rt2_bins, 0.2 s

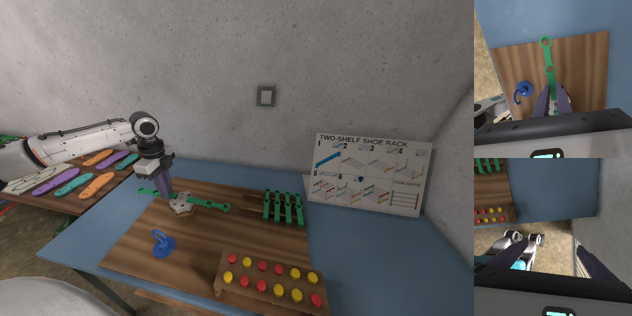R 310 -320 320, 0 0 -100, 0 -100 0, 128. L 401 442 135, 0 0 -100, 97 25 0, 17. Base. Camera 150 40 552, 75 37 -55, 44 -90 0

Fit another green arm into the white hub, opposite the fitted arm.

0 128 128 128 128 128 128 0 128 128 124 128 128 128 255 128 128 128
